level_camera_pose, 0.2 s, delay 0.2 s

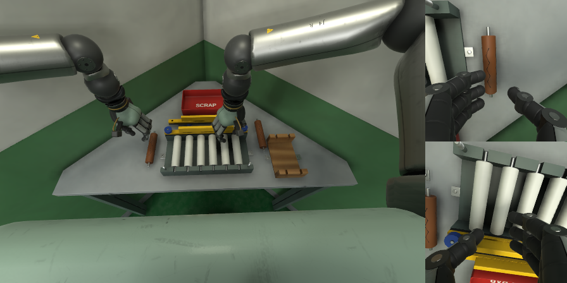R 61 513 347, 0 100 -2, -95 -1 -30, 35, tips 0 -27 145, 23 25 147, 0 26 147, -23 27 146. L -283 515 349, 1 100 -1, -100 1 6, 31, tips 0 26 145, 23 -24 146, 0 -23 146, -23 -23 146. Base. Head -2 59. Camera 640, 0 86 52, 100 0 0
R515628337500600498405499470035t500500500i500500500m500500500r500500500 L429629337501600499400501506031t500500500i500500500m500500500r500500500 B500500500 E500500

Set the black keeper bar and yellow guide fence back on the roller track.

R524629359500600494455495411036t500499500 L441629352501600496424503565031
